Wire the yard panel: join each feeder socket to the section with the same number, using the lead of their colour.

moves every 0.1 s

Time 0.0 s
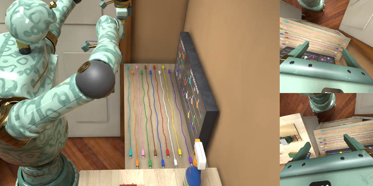C540 R482659452500600500489500599110e480599380 L485655541500600500489500599110e425623575

hold
hold
L502501500501501500500
L506504500503503499500
L510507500505505499500
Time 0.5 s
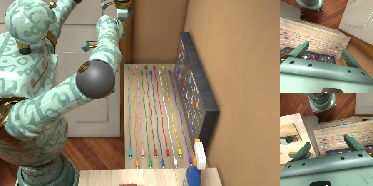C540 R482659452500600500489500599110e480599380 L487656541500600502491498600110e426623575

L514510499507507498500
R499499499 L518514498509509498500
L522517497510511497500
L525519495511513497500
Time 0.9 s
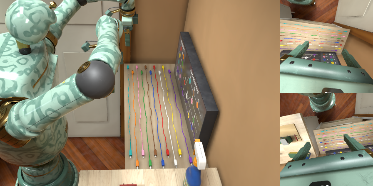C540 R482659452500600500489500599110e480599380 L495662540505599515505485599110e433625572

L529522492512516496500e525515493
L532525488512519495500e529521491
L534529484512521495500
L536532478512522494500
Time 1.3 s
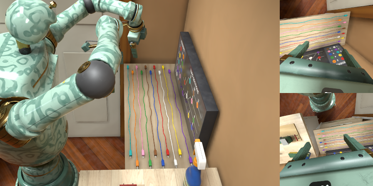C540 R482659452500600500489500599110e480599380 L509674534517594529530467589110e445632568

L537535471511524493500e531534484
L535535465510526493500e529539482
L533538459509527492500e526546480
L530538454508527491500e521550479
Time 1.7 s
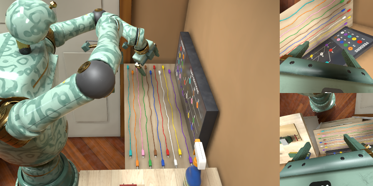C540 R482659452500600500489500599110e479599380 L523690519538587531556452568110e457647560

R499500500 L526537453507525490500e515556477
L523533456506522488500e508559476
L519528464507518486500e500559477
L515524474509514486500e493558478
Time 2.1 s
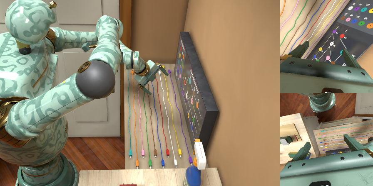C540 R482659452500600500489500599110e480599380 L533703502560576525563436544110e462671550

L512519486510509486500e487553480
L508515497512505486500e482550482
L503513506514502487500e478547483
L498511512515499488500e475543483
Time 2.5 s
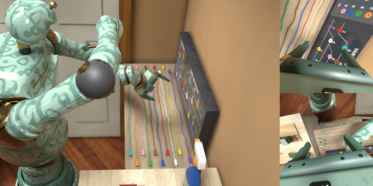C540 R482659452500600500489500599110e480599380 L536709501574559532552419527110e455692542

L493509517516496490500e472539483
L488508519517494492500e471534483
L484508521518494494500e470531484
L481507521518493495500e470528485
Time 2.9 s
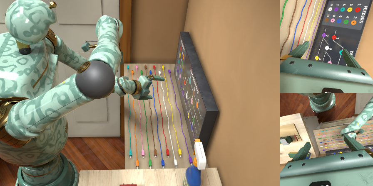C540 R482659452500600500489500599110e480599380 L531713509577540549541409510110e443706535

L479506521517492497500e471524485
L478505520516492498500e472520486
L477504518516492499500e473517487
L477503516515493500500e476514488
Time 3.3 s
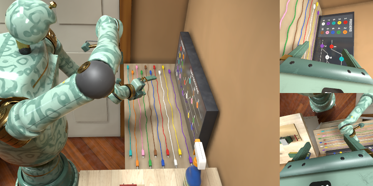C540 R482659452500600500489500599110e480599380 L522715517572525565539408493110e431715530

L480502514512494501500e479511490
L482501511510494501500e483509491
L485501508508495501500e487506492
L489501505506497501500e490504495
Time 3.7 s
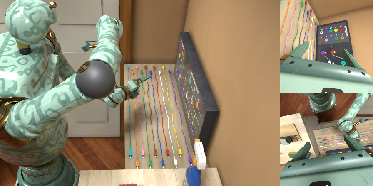C540 R482659452500600500489500599110e480599380 L515716522566517573541410483110e423719527

L493500504504498501500e494502497
Le498502498
hold
hold
hold
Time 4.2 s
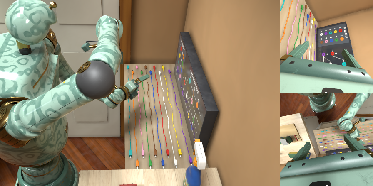C540 R482659452500600500489500599110e480599380 L514716522565515574542411482110e421720526

B500501500
B503508500
B507520500
L500501502500500500500 B511533500
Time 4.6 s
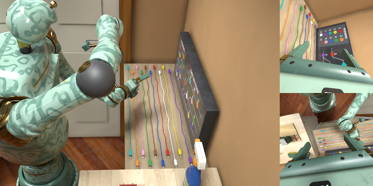C540 R482659455500600501489499599110e480599384 L515716525565515574542411481110e422720530

B515544501
B518553501
B519558501
B520561501
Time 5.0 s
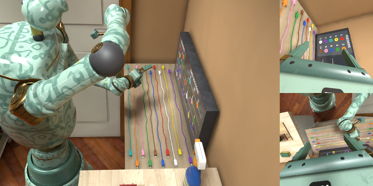C540 R487659478500600500489500599110e485599406 L519716548565515574542411481110e427720551

B521561501
B520558501
B518552501
B515544501
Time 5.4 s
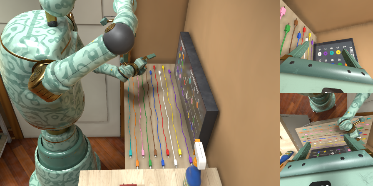C540 R492659504500600500488500599110e490599431 L524716574565515574542411482110e432720577

L499498498 B512535500
B507522500
B503509500
hold
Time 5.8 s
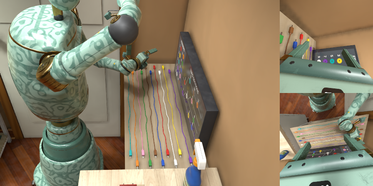C540 R494659515500600500488500599110e493599442 L526716585565515574542411482110e434720588

hold
hold
hold
hold
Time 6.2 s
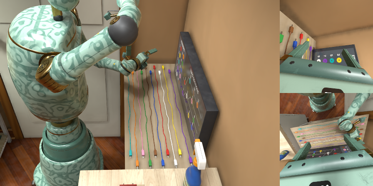C540 R494659514500600500488500599110e493599442 L526716584565515575542411482110e434720587

hold
hold
R502502499500498499500
R509507497498493497500
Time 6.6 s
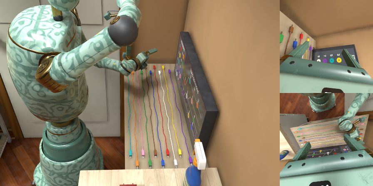C540 R495659514500600500487500599110e493599442 L526716584565515575542411482110e434720587

R518515494496485494500
R528523492495478490500e515522500
R536528491493471487500e520532499
R542532490490465485500e522540499
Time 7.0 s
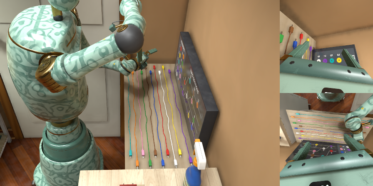C540 R505668510514599495459511591110e499608442 L526716584565515575542411482110e434720587

R545535491487461483500e521544498
R546536493485459480500e520550498
R545533496483458479500e516553498
R542530498481459478500e513558496
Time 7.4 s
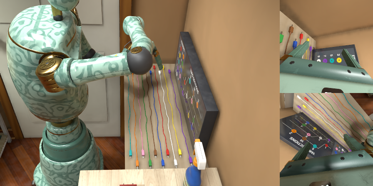C540 R524683507543590491424542549110e507628441 L526716584565515575542411482110e434719587

R536525499479462477500e508558498
R529520500478468478500e504556497
R522513500479473478500e499551496
R515510498480478480500e496549495
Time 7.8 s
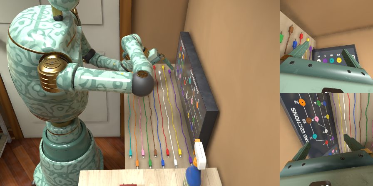C540 R537692506572569493430571493110e509652439 L526716584565515575542411482110e434720587

R510506497482483483500e495541495
R506503496485488486500e494534496
R503501497488492489500e494525497
R501500498492496492500
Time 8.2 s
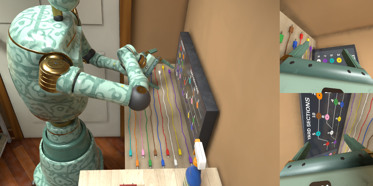C540 R540694505585552494450578463110e506666437 L526716584565515575542411482110e434720587

R499500499
hold
hold
hold
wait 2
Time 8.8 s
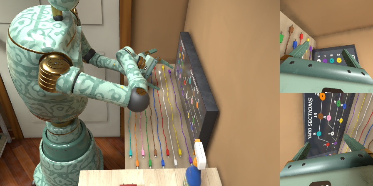C540 R540694505587549494453579460110e506667438 L526716584565515575542411482110e434719587

R500499500500499500500e499503499
R500499501501499500500e499506499
R501501503503500499500e497511500
R503501505505501498500e494518501
